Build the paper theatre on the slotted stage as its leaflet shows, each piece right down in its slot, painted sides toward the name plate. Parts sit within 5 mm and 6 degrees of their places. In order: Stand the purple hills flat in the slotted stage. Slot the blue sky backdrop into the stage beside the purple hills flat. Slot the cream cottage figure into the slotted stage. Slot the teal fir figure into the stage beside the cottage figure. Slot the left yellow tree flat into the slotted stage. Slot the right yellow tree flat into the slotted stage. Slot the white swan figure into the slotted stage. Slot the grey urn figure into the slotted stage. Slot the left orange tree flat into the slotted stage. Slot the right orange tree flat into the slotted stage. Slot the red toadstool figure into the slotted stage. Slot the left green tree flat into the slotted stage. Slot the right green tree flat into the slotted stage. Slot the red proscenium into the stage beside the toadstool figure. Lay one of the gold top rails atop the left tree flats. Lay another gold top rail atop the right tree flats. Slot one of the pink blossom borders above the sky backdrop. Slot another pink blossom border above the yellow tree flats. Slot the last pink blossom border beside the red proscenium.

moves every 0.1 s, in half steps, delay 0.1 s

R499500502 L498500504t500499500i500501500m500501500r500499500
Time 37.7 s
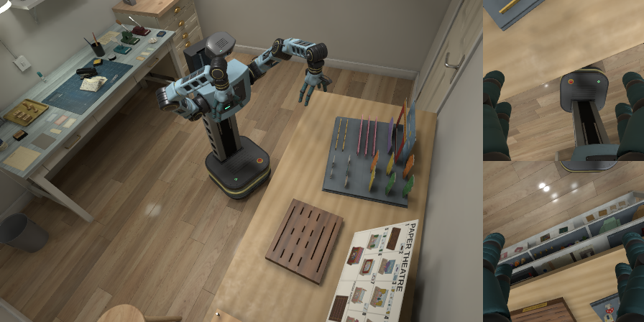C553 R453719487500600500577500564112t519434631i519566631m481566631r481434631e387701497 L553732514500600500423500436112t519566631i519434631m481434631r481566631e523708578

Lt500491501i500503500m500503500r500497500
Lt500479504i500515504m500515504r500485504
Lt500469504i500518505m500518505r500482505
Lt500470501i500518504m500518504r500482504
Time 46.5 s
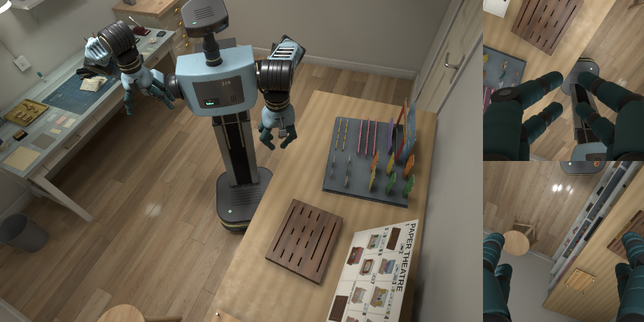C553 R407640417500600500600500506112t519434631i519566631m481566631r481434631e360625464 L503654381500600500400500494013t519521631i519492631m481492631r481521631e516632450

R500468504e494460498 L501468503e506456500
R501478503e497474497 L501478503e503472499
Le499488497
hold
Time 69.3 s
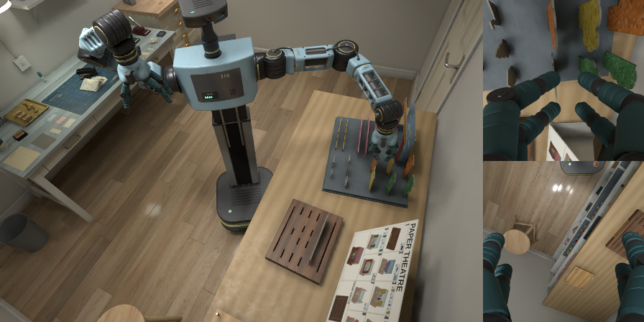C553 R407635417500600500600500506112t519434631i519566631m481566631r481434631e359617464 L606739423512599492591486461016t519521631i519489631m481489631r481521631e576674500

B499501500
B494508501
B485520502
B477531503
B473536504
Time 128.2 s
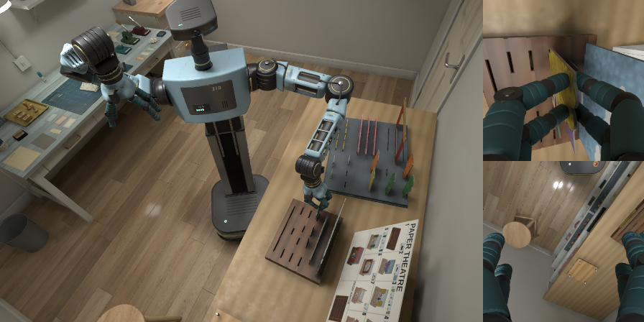C553 R401635399500600500600500508112t519434631i519566631m481566631r481434631e352617445 L539753381522597488584475452000t519513631i519499627m481499627r481514631e562677452

L502512501
L499514502
L497516501
L497514503498500499500
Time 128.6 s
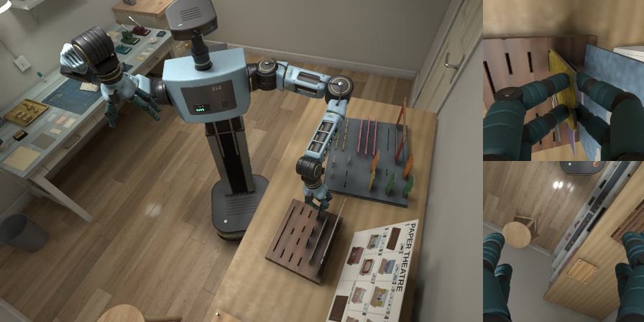C553 R401635399500600500600500508112t519434631i519566631m481566631r481434631e352617445 L540755381522597488584475452000t519513631i519499627m481499627r481514631e562678452

L497514503
L497514503499500497500
L497514503499500497500
L497512503
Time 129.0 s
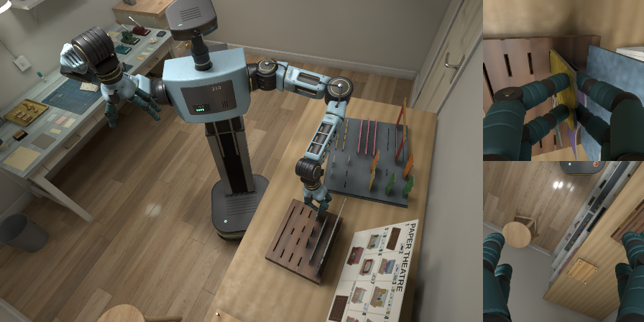C553 R401635399500600500600500508112t519434631i519566631m481566631r481434631e352617445 L540758381522597487584474452000t519513631i519499627m481499627r481514631e562679451

hold
hold
hold
hold
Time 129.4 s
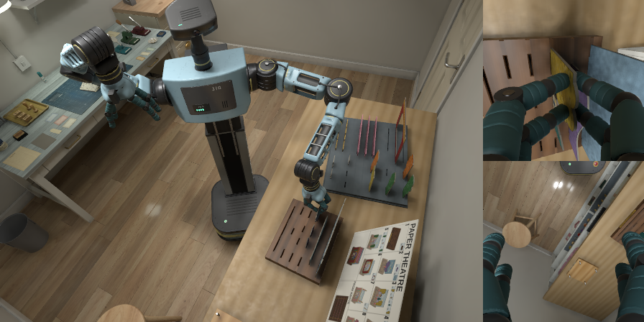C553 R401635399500600500600500508112t519434631i519566631m481566631r481434631e352617445 L539759381523596487584473452000t519513631i519499627m481499626r481514631e561679451

hold
L499500502
L501500503
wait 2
Lt500505499i500493503m500493503r500503499
Lt500504498
Lt500504498i500493503
Lt500506500i500494502m500494502r500504500
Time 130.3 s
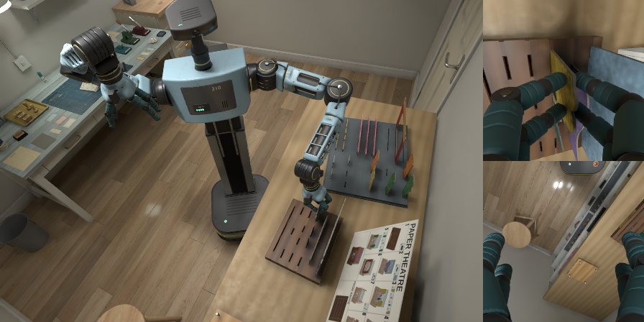C553 R401635399500600500600500508112t519434631i519566631m481566631r481434631e352617445 L540760381523596487584473452006t519517629i519494629m481495629r481516631e561679451

Lt500504502i500497502m500497502r500505501
hold
hold
Lr500501500
hold
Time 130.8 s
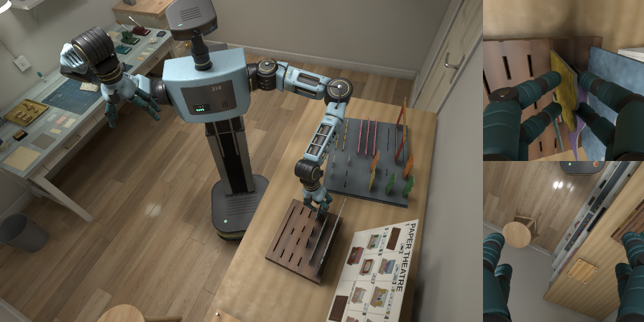C553 R401635399500600500600500508112t519434631i519566631m481566631r481434631e352617445 L540760381523596487584473452015t519521631i519490631m481491631r481521631e561679451

hold
L497488501
L499474502
L498452504
L503434508500498500500
L517424522499496497500
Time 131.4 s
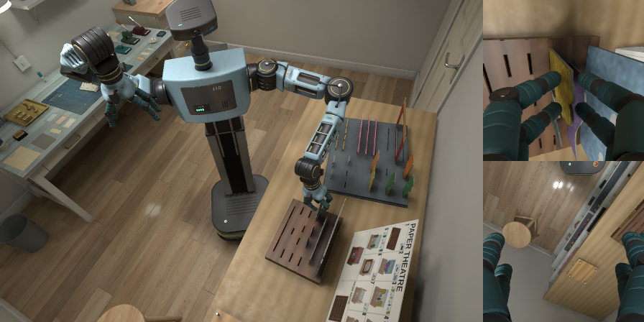C553 R401635399500600500600500508112t519434631i519566631m481566631r481434631e352617445 L540756381523596487584473452015t519521631i519490631m481491631r481521631e562678452

L536420538
L561426557499494497500
L580436569500492496500
L597450576500490496500
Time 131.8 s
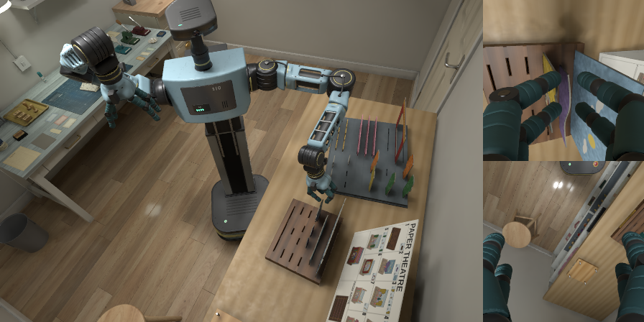C553 R401635399500600500600500508112t519434631i519566631m481566631r481434631e352617445 L544744386524596486584472454015t519521631i519490631m481491631r481521631e565675460

L608464574500490496500
L616478571500490496500
L619492568498490495500
L621504564499488493500
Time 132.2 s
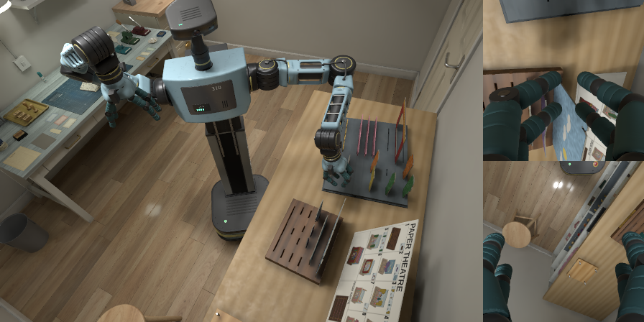C553 R401635399500600500600500508112t519434631i519566631m481566631r481434631e352617445 L561737397527595487586470459015t519521631i519490631m481491631r481521631e569674477

L622512562499488493500e494504569
L620522560499488493500e492506557
L617532558498490495500e492506546
L607542554498492495500e493504534
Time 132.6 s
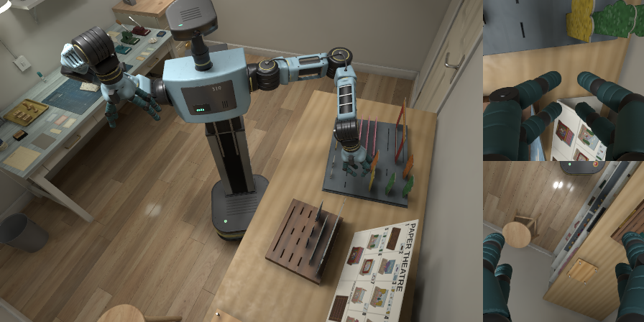C553 R401635399500600500600500508112t519434631i519566631m481566631r481434631e352618445 L582739407530594488588467465015t519521631i519490631m481491631r481521631e568674489

L595548547498492495500e495504522
L571552537
L550550527
L528544516499498497500
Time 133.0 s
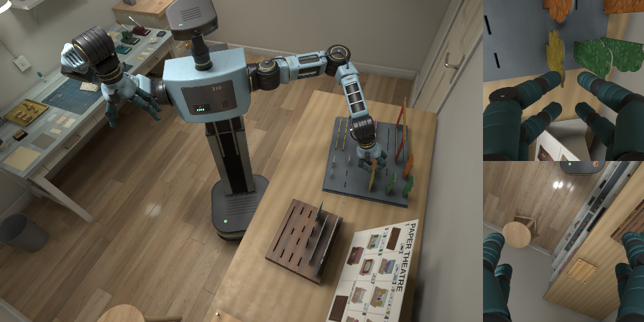C553 R401635399500600500600500508112t519434631i519566631m481566631r481434631e352617445 L598747415533594488588465469015t519521631i519490631m481491631r481521631e567675494

L511532509
L502520505
hold
hold
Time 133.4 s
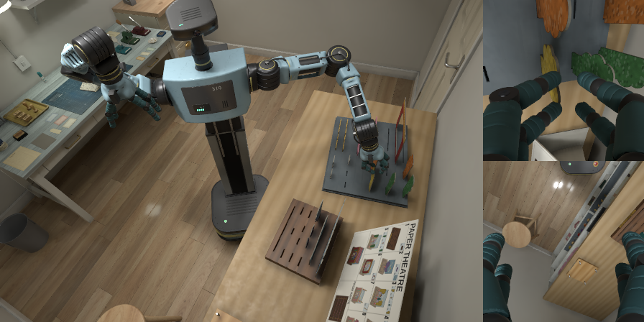C553 R401635399500600500600500508112t519434631i519566631m481566631r481434631e352617445 L602753416534593488588464470015t519521631i519490631m481491631r481521631e568675493

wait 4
L497496501
hold
hold
hold
L491500501500498500500
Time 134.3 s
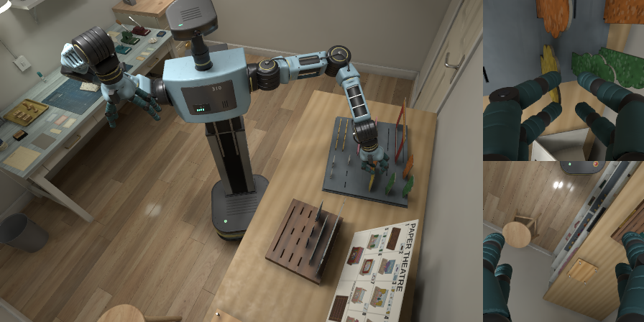C553 R401635399500600500600500508112t519434631i519566631m481566631r481434631e352617445 L602753416534593488588464470015t519521631i519490631m481491631r481521631e568675493

L486502503
L488510504
L492516503
L495524502
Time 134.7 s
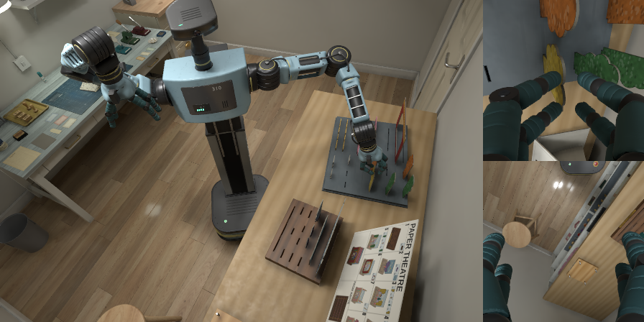C553 R401635399500600500600500508112t519434631i519566631m481566631r481434631e352617445 L601754417534593488589464471015t519521631i519490631m481491631r481521631e568675493

L497528503
L497530501
L499528502501500498500
L497520503
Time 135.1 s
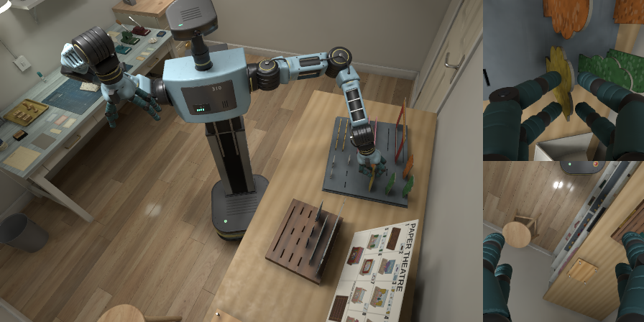C553 R401635399500600500600500508112t519434631i519566631m481566631r481434631e352617445 L601759417534593489589464471015t519521631i519490631m481491631r481521631e568675491

hold
L497500501500500500500
L497498501
hold
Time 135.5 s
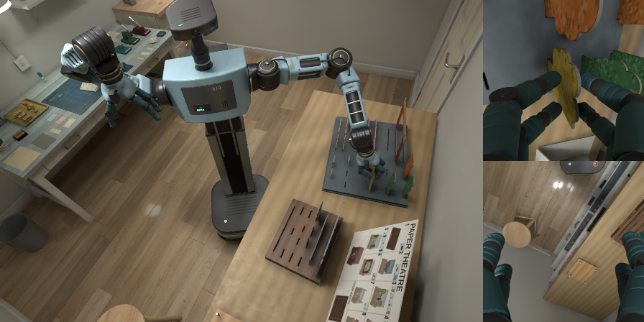C553 R401635399500600500600500508112t519434631i519566631m481566631r481434631e352617445 L600761417534593489589464470015t519521631i519490631m481491631r481521631e568675490

hold
Lt500494500i500507497m500507497r500496500
hold
Lt500494500i500507497m500507497
Li500506497m500506497r500496500
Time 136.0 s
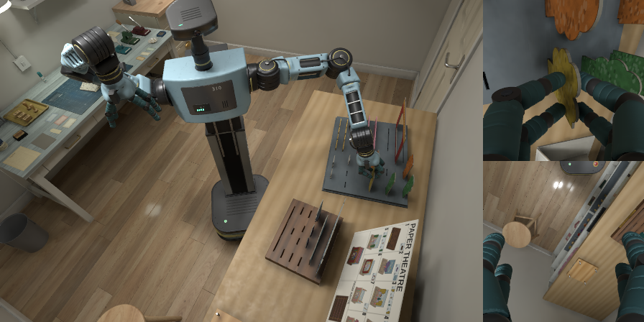C553 R401635399500600500600500508112t519434631i519566631m481566631r481434631e352617445 L600761417534593489589464470005t519516631i519495629m481496629r481518631e568675490

Lr500496500
Lt500498500m500505497
Lt500497500i500504498m500506497
Lt500496499i500505497r500497499
Lt500495499r500496499
Lt500494498r500494499
Li500503498
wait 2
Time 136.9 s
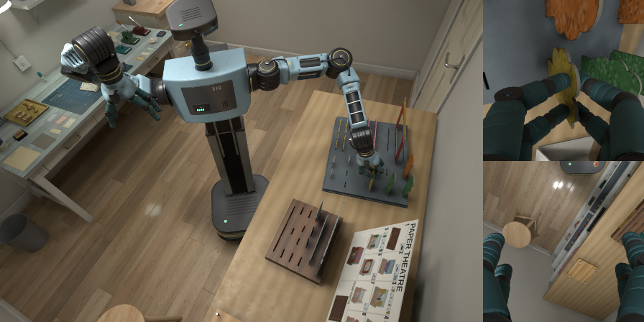C553 R401635399500600500600500508112t519434631i519566631m481566631r481434631e352617445 L601761417534593489589464470000t519514631i519499627m481499627r481514632e568675490

L499490502
L499484502
L499474502
L497468503
L497464503
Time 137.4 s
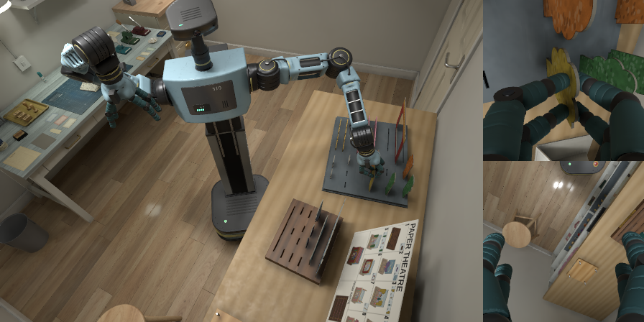C553 R401635399500600500600500508112t519434631i519566631m481566631r481434631e352617445 L601759416534593489589464470000t519513631i519498627m481499627r481514632e568675491

L497464503
L497474503
L497486501
hold
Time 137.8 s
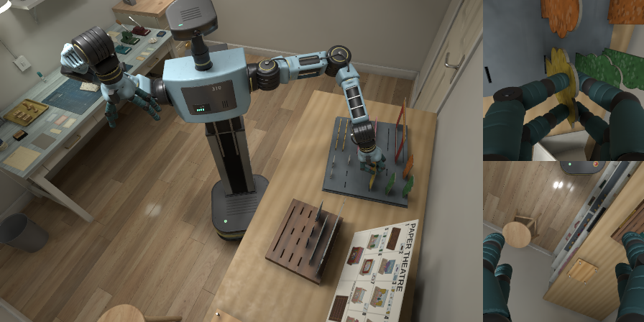C553 R401635399500600500600500508112t519434631i519566631m481566631r481434631e352617445 L601754417534593489589464470000t519513631i519498627m481499627r481514632e568674493

hold
hold
hold
L484492498
L467486491
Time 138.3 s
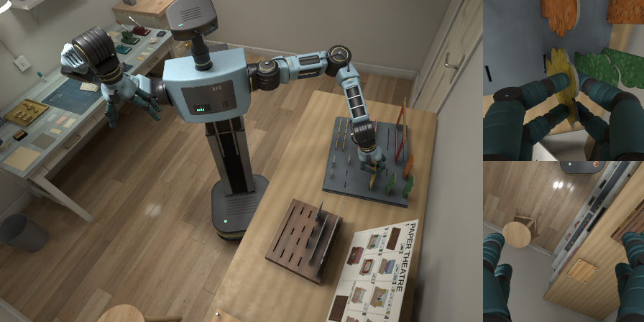C553 R401635399500600500600500508112t519434631i519566631m481566631r481434631e352617445 L601754417534593489589464470000t519513631i519498627m481499627r481514632e568674493

L443476481500502500500
L424470474
L404462465500504500500
L390456458500506500500
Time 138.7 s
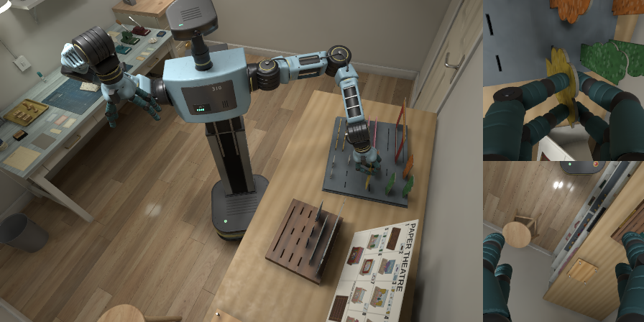C553 R401635399500600500600500508112t519434631i519566631m481566631r481434631e352617445 L593751414534593489588464470000t519513631i519498627m481499627r481514632e568674492

L382452450501506503500
L380450445501506503500
L381450437501506503500
L384450429501508503500
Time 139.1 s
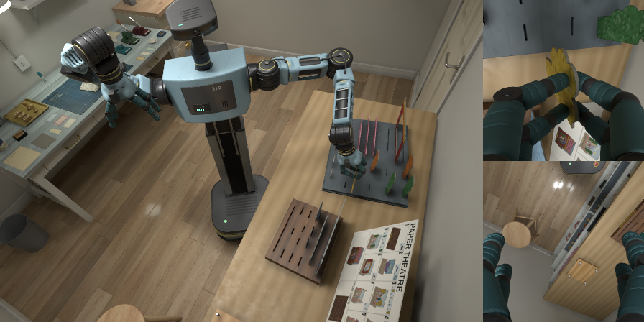C553 R401635399500600500600500508112t519434631i519566631m481566631r481434631e352617445 L575744406533593488588464467000t519513631i519498627m481499627r481514632e568674486

L391450417501508503500
Re500500500 L401450408502508501500e486488386
L411452399502508501500e476482378
L421454390500508500500
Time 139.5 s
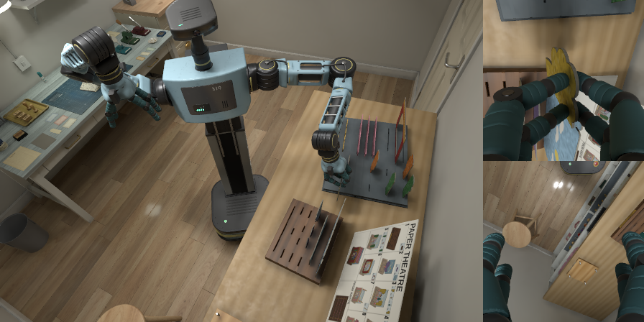C553 R401635399500600500600500508112t519434631i519566631m481566631r481434631e352617445 L557736393532594487586466463000t519513631i519498627m481499627r481514632e568674471

L429462383499508502500
L430468379499508502500
L431480377499508502500
L429488378497508501500
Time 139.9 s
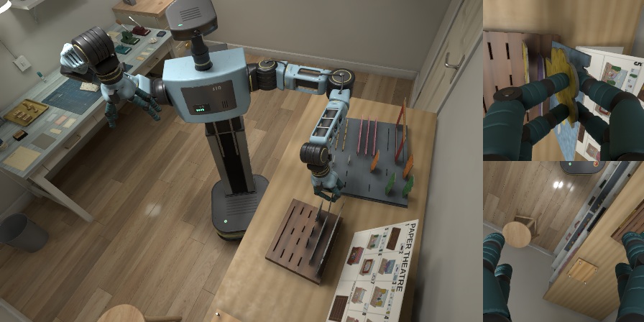C553 R401635399500600500600500508112t519434631i519566631m481566631r481434631e352617445 L545729374531594487585467459000t519513631i519498627m481499627r481514632e561671450

L420504383497508501500
L413516389497508501500
L409534400497508501500
L409552411497508501500
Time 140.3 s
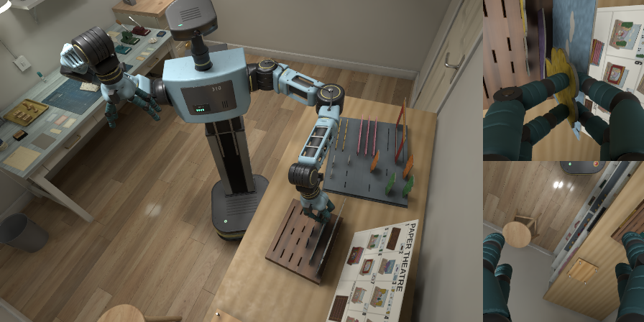C553 R401635399500600500600500508112t519434631i519566631m481566631r481434631e352617445 L533729354529595487584468456000t519513631i519498627m481499627r481514632e548671432

L419572428
L432586444498506499500
L452590463
L472582480
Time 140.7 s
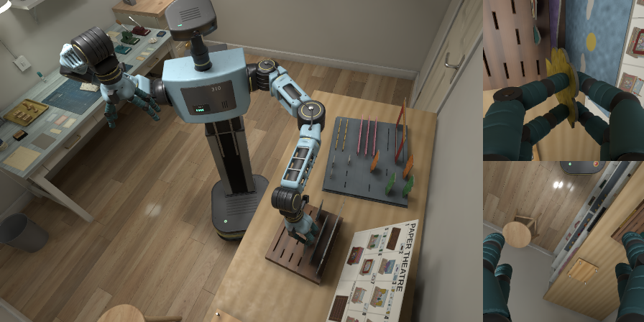C553 R400635399500600500600500508112t519434631i519566631m481566631r481434631e352617445 L519739341528595486582469453000t519513631i519498627m481499627r481514632e531677420

L488566493
L496548498497502501500
L501528503
L501512503
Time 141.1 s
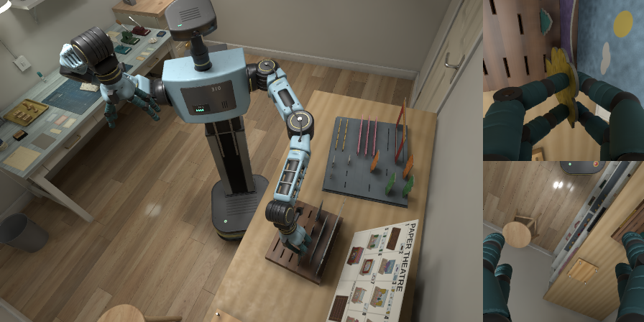C553 R400635399500600500600500508112t519434631i519566631m481566631r481434631e352617445 L515751338528595485582468452000t519513631i519498627m481499627r481514632e524683417

hold
hold
hold
hold
hold
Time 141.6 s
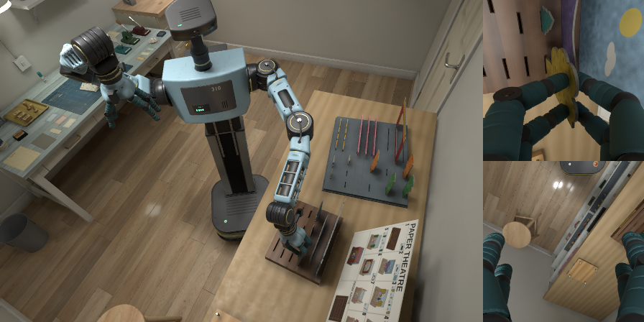C553 R401635399500600500600500508112t519434631i519566631m481566631r481434631e352617445 L515753338528595485582468452000t519513631i519498627m481499627r481514632e523683417

L503500503
hold
L502500505
hold
L500498504
hold
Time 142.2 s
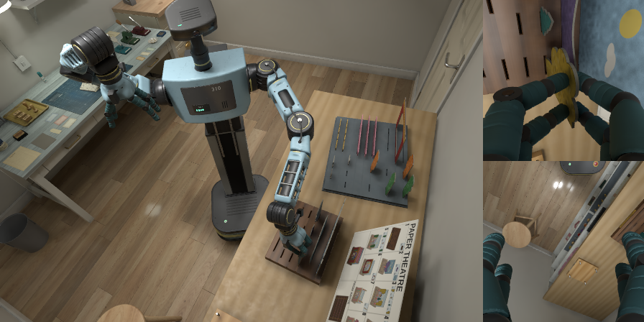C553 R401635399500600500600500508112t519434631i519566631m481566631r481434631e352617445 L516753338528595485581468452000t519513631i519498627m481499627r481514632e524683418

hold
L499500502
L498504504
L498512504
L498516504
L499518502
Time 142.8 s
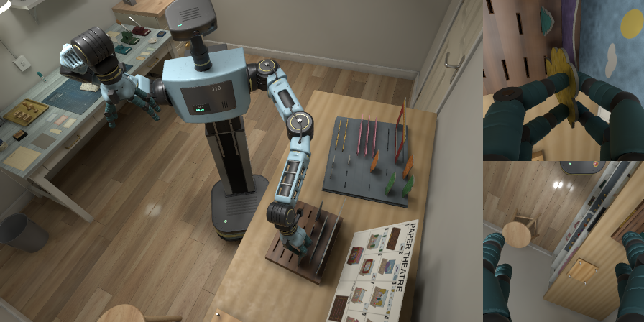C553 R401635399500600500600500508112t519434631i519566631m481566631r481434631e352617445 L516754338528595485582468452000t519513631i519498627m481499627r481514632e524684418

L501516503
L501514503
L500514504
L500514504
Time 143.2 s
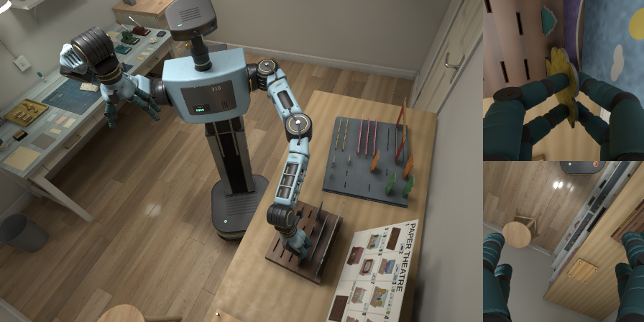C553 R401635399500600500600500508112t519434631i519566631m481566631r481434631e352617445 L516757338528595485582468452000t519513631i519498627m481499627r481514632e522685417

L500512504500502500500
L501508503
hold
hold
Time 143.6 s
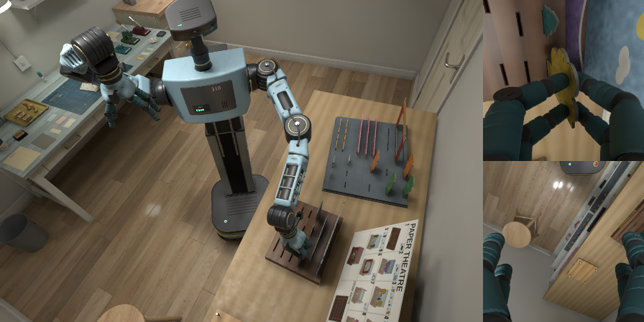C553 R401635399500600500600500508112t519434631i519566631m481566631r481434631e352617445 L516759338528595485581468451000t519513631i519498627m481499627r481514632e522686417

hold
hold
Lt500505499i500493503m500493503r500503499
Lt500504498
Lt500504498i500493503r500503499
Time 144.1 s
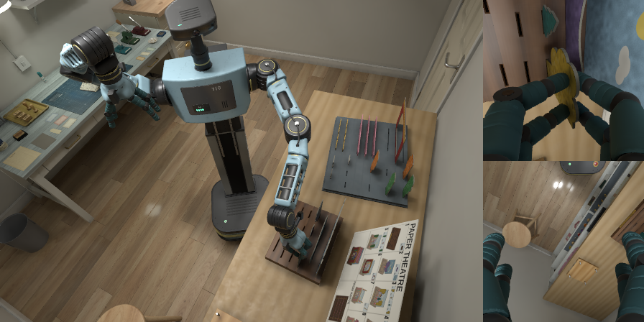C553 R400635399500600500600500508112t519434631i519566631m481566631r481434631e352617445 L516759338528595485581468451000t519514631i519498627m481499627r481515632e522687417

Lt500507500i500495502m500494502r500504500
Lt500507501m500496502r500505500
Lt500505501i500499501r500505500
Lt500501501m500499501
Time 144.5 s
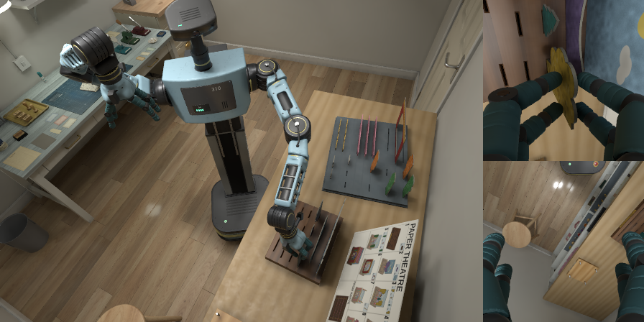C553 R401635399500600500600500508112t519434631i519566631m481566631r481434631e352617445 L516760338528595485581468451014t519521630i519491630m481491630r481519631e522687417

hold
hold
L498486504
L500470504
L501448507
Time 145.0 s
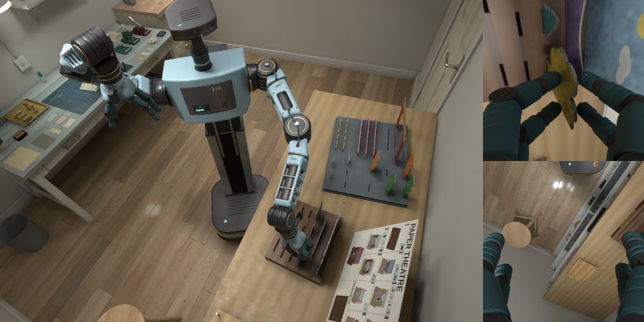C553 R401635399500600500600500508112t519434631i519566631m481566631r481434631e352617445 L516759338528595485581468451016t519522631i519490631m481490631r481522631e522686417

L506434513499498502500
L518428535497498503500e566456523
L532432560497498503500
L550444589494496504500
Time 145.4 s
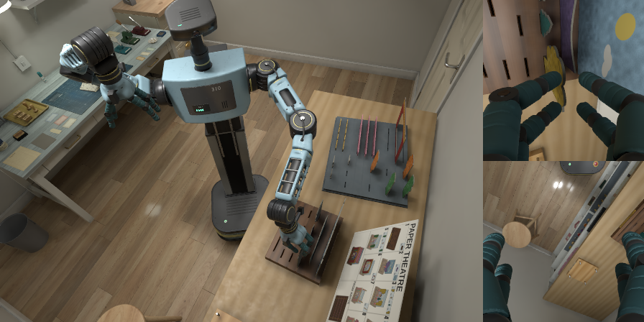C553 R400635399500600500600500508112t519434631i519566631m481566631r481434631e352617445 L516750339527595484582468452016t519522631i519490631m481490631r481522631e528681419

L563458612493494506500
L570470625493494508500
L572482631493494508500
L574490631493494508500
